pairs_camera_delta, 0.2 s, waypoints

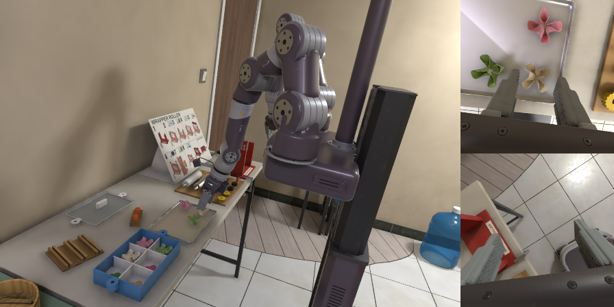R 227 -69 1367, 18 77 61, 73 31 -61, 94. L -91 178 1058, -41 82 40, 36 -26 89, 47. Base. Camera 575, 13 -94 -32

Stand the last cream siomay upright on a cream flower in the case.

R: position x=+0 y=+0 z=+0 rotation rx=+0.0 ry=+0.0 rz=+0.0 | L: position x=-6 y=+15 z=+6 rotation rx=+0.1 ry=+0.0 rz=+0.0
